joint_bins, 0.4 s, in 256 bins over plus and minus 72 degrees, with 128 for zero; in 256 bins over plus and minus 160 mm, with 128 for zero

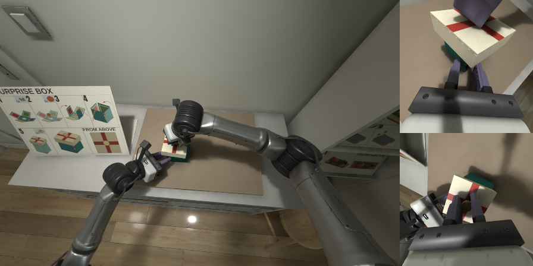R joints 62 13 -69 98 -119 86 54, 502 66 142, 14 33 -93, 38 -89 -26, 20. L joints 6 26 -20 122 -131 60 -20, 455 119 74, 51 -67 -53, -80 -60 0, 26. Torso joints 409. Base. Head -4 60. Camera 226 -5 661, 49 -3 -87, -7 -100 0

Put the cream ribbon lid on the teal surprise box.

133 123 117 130 114 137 135 1 127 128 128 126 128 126 127 72 128 128 128 128 128 128
